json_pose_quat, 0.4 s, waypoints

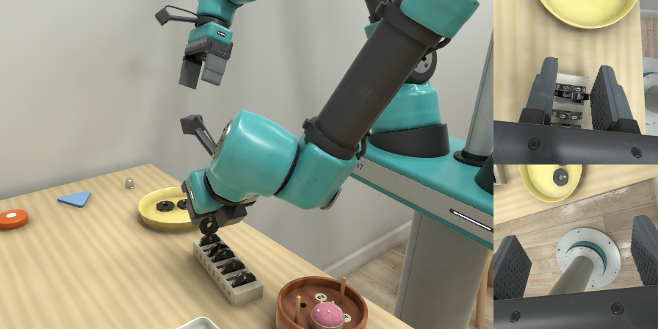R 489 -297 225, 39 26 -89, 5 -97 -26, 94. L 599 -35 84, -3 -69 -72, -100 2 1, 33. Camera 855 498 399, -48 -79 -38, -86 51 3
{"right": {"position": [0.489, -0.297, 0.225], "rotation": [0.132, -0.971, 0.002, -0.198], "gripper": 0.094}, "left": {"position": [0.599, -0.035, 0.084], "rotation": [0.271, 0.649, -0.663, 0.257], "gripper": 0.033}}

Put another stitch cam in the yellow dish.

{"right": {"position": [0.489, -0.298, 0.225]}, "left": {"position": [0.617, -0.145, 0.089], "rotation": [0.217, 0.664, -0.685, 0.207], "gripper": 0.030}}
